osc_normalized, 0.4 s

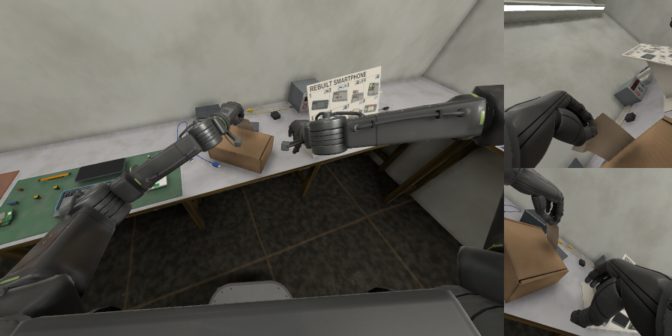R 522 -159 173, 26 0 -97, 97 0 26, 49, tips 13 9 105, 17 71 105, 4 71 105, -10 72 102, -23 73 92. L 649 7 181, 61 -28 -74, -67 32 -67, 0, tips 13 -34 103, 17 -44 105, 3 -44 105, -11 -43 102, -23 -42 92. Base. Camera 130 -5 539, 63 -4 -78, -6 -100 0

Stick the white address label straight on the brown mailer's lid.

[0.000, 0.000, 0.000, 0.000, 0.000, 0.000, -0.23, 0.000, 0.000, 0.000, 0.000, 0.000, 0.000, 0.000, 0.000, 0.000, 0.000, 0.000, 0.000, 0.000, 0.000, 0.000, -0.117, 0.056, -0.135, 0.000, 0.000, 0.000, 1.00, 0.000, 0.000, 0.000, 0.000, 0.000, 0.000, 0.000, 0.000, 0.000, 0.000, 0.000, 0.000, 0.000, 0.000, 0.000, 0.000, 0.000, 0.000]
